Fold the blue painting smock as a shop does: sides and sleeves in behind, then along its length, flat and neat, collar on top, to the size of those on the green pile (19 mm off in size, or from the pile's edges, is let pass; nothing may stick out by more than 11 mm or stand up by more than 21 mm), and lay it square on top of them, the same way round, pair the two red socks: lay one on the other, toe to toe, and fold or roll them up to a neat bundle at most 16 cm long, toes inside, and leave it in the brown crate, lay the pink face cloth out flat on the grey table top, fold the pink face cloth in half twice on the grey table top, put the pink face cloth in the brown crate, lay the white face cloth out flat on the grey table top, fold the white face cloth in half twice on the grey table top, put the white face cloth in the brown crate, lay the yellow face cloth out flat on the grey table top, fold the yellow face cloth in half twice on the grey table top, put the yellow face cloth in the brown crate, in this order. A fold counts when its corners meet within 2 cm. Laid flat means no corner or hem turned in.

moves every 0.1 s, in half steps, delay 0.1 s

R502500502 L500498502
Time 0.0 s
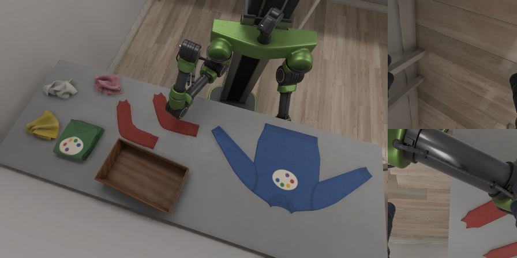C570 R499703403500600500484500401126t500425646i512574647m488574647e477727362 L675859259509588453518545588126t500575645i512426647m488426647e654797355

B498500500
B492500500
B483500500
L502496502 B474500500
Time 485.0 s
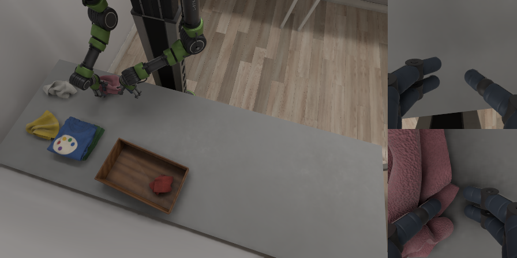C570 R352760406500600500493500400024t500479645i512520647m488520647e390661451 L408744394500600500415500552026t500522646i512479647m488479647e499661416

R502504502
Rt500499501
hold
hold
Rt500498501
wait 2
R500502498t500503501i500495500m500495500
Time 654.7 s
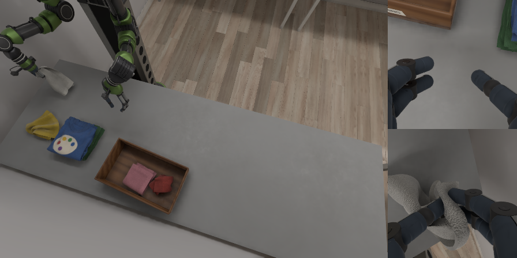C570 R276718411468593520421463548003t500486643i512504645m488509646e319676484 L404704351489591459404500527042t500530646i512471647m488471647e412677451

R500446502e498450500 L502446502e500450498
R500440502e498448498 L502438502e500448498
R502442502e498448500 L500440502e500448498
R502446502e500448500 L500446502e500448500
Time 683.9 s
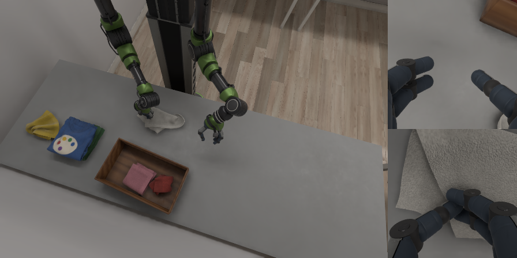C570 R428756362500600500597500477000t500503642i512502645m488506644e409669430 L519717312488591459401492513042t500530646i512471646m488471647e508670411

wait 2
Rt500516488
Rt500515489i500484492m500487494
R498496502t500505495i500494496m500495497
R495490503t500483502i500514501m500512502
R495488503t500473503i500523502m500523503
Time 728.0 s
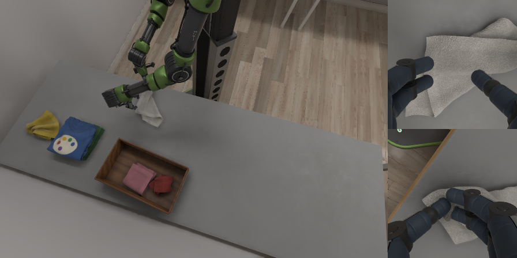C570 R426752417516594470545466417000t500490645i512502645m488503645e462656487 L414739378505599515533484593042t500530646i512471646m488471647e483653371

hold
hold
hold
hold
R502498500 L502502500
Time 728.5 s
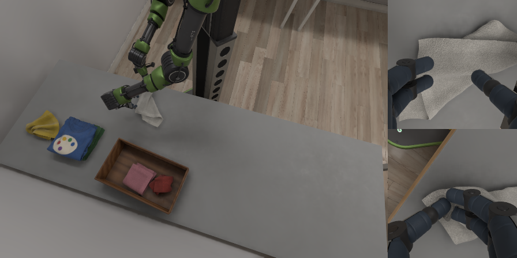C570 R426752417516594470545466418000t500490645i512502645m488503645e462656487 L413739379506598519532479592042t500530646i512471646m488471647e481652370

Re502508502 L502508500e498508500
Re503518507 L502516500e498518500
R502498500e507528509 L502526500e498530500
Re508534512 L502534500e498536500
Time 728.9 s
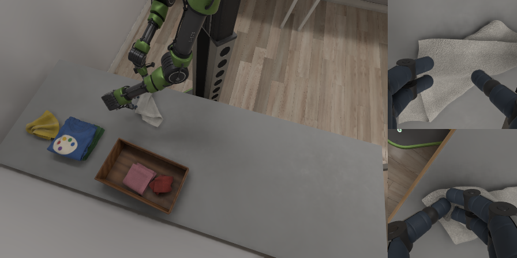C570 R426752417516594470545466417000t500490645i512502645m488503645e463657488 L413741379507598519532479592042t500530646i512471646m488471647e481654370

Re508540514 L502540500e498542500
Re508542512 L502542500e498544500
Re506542511 L502542500e500544500
Re507540509 L502540500e500542500
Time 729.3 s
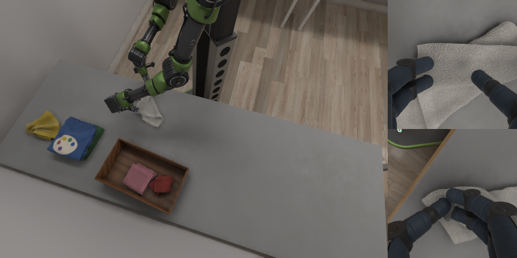C570 R426752417516594470545466418000t500490645i512502645m488503645e464663490 L413748379507598519532479592042t500530646i512471646m488471647e480661370

R502500500e505534507 L502534500e498536500
Re503526505 L502526500e498528500
R502502500 L502516500e498516500
R502500500
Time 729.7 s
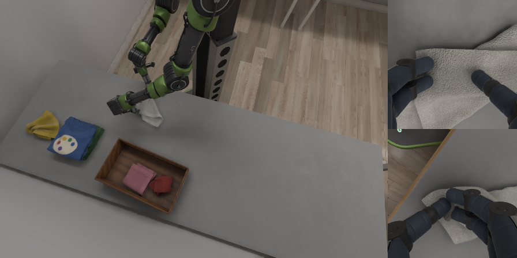C570 R426752417516594470545466418000t500490645i512502645m488503645e465670492 L413754379507598519532479592042t500530646i512471646m488471647e481667370

hold
hold
hold
L502504502
L502508502
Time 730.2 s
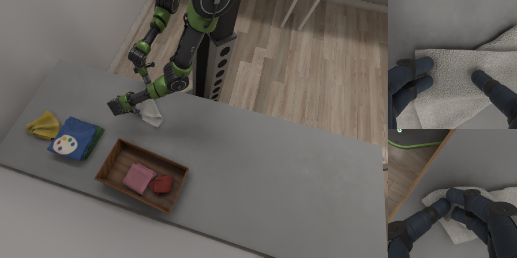C570 R426752417516594470545466417000t500490645i512502645m488503645e465671492 L414755379507598519532480592042t500530646i512471646m488471647e481668370

L504510503
L504512503
L504512503500500498500
L502512502
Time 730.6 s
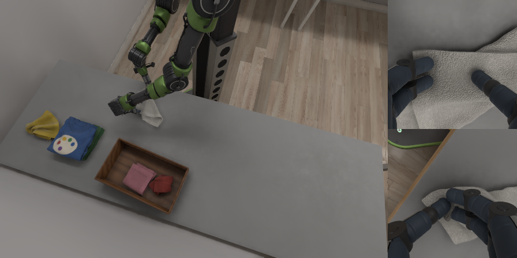C570 R426752417516594470545466417000t500490645i512502645m488503645e465671492 L414757379507598520532479592042t500530646i512471646m488471647e479668370

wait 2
Li500499500
hold
Lm500498501
R500500500
R498500498 L496504499
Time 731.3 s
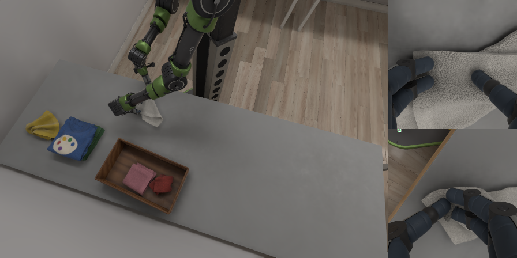C570 R426752417516594470545466417000t500490645i512502645m488503645e465671492 L414758379508598519532479592041t500530646i512472646m488472646e478667370

R494500497 L490502498i500499501m500497501
R493498495 L484502497
R491498494 L482502497i500498501m500496501
R493498493 L481502495
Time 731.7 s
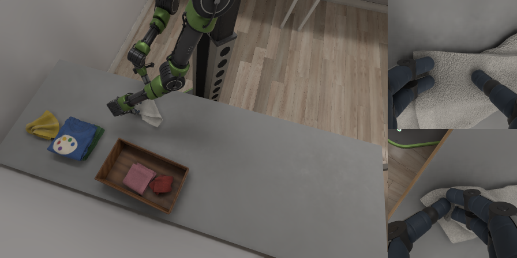C570 R425752416516594470545466417000t500490645i512502645m488503645e465671491 L411758379508598519532479592041t500530646i512472647m488473646e475666369

R493498495 L481502495m500495501
R493498495 L481502495
R493498495 L481502495
R493500495 L480502497m500495501
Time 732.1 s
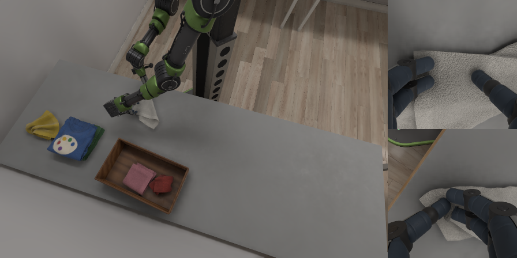C570 R423752415516594470545466418000t500490645i512502645m488503645e464671490 L408758378508598519532479592041t500530646i512472647m488473646e471664368

R493500495 L480502497i500497500m500494501
R491500492 L480502497
R493498493 L483502495
R493498495 L481502495i500497501
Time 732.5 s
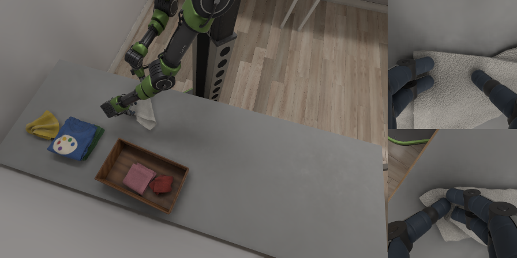C570 R422752414516594470545466418000t500490645i512502645m488503645e464671488 L404758377508598519532479592041t500530646i512472646m488472646e466662367

R493498495 L483502495i500497501m500494502
R493498495 L481502495m500493502
R493498495 L483502495
L489502496i500496501
